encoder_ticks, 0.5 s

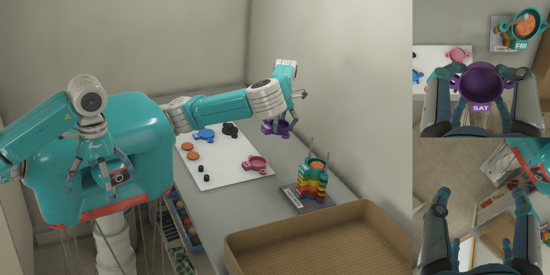R joints 113 40 -52 91 120 -116 -2, 346 -78 1313, 0 0 -100, 0 100 0, 126, tips 0 -73 123, 72 0 123, 0 72 123, -72 0 123. L joints 112 45 94 116 -115 -81 80, 95 624 1127, -1 0 -100, 80 60 0, 70, tips 0 41 123, 42 0 123, 0 -43 123, -41 0 123. Torso joints 492. Base. Camera 1149 -239 1925, -74 40 -54, 47 88 0
3333,2501,1456,3079,3415,731,2022,126,0,-73,123,72,0,123,0,72,123,-72,0,123,3318,2559,3119,3367,742,1130,2956,70,0,41,123,42,0,123,0,-43,123,-41,0,123,492,0,0,2048

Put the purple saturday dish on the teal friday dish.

3334,2502,1457,3078,3416,730,2022,126,0,-73,123,72,0,123,0,72,123,-72,0,123,3297,2500,3172,3184,758,1061,3189,55,0,20,118,13,-1,114,0,-12,114,-12,-1,114,491,0,0,2048
